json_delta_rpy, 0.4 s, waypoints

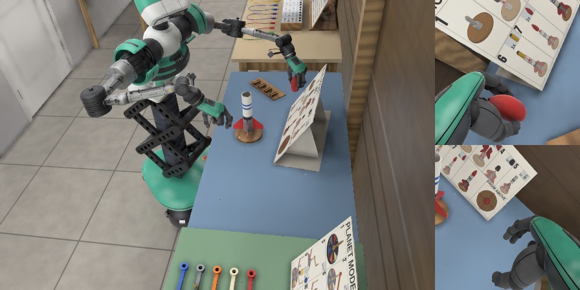R 495 -287 249, 0 0 -100, 91 42 0, 59, tips 15 10 125, 23 83 126, 7 84 126, -10 40 66, -21 39 60. L 587 305 92, 0 0 -100, -91 41 0, 35, tips 15 -21 124, 24 -72 126, 6 -71 125, -10 -40 60, -21 -40 54. Base. Camera 1163 -1250 1193, -43 61 -67, 86 50 -10

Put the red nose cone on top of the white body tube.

{"right": {"position": {"x": 0.2, "y": -0.2, "z": -0.2}, "grip": 0.62, "thumb": {"thumb_x": 0.1, "thumb_y": -0.2, "thumb_z": 0.0}, "index": {"index_x": 0.0, "index_y": 0.2, "index_z": 0.0}, "middle": {"middle_x": 0.0, "middle_y": 0.2, "middle_z": 0.0}, "ring": {"ring_x": -0.1, "ring_y": -0.5, "ring_z": -0.3}, "little": {"little_x": 0.2, "little_y": 0.0, "little_z": 0.0}}, "left": {"position": {"x": -20.6, "y": -73.9, "z": 62.4}, "rotation": {"roll": 0.0, "pitch": 0.1, "yaw": -0.1}, "grip": 0.21, "thumb": {"thumb_x": 1.5, "thumb_y": -17.5, "thumb_z": -3.5}, "index": {"index_x": -1.0, "index_y": 10.1, "index_z": -2.0}, "middle": {"middle_x": 0.0, "middle_y": 7.5, "middle_z": -2.0}, "ring": {"ring_x": 0.0, "ring_y": -1.7, "ring_z": -3.5}, "little": {"little_x": -0.2, "little_y": -1.5, "little_z": -2.8}}, "base": {"forward": 0.0, "left": -0.2, "turn_left": 0.0}}
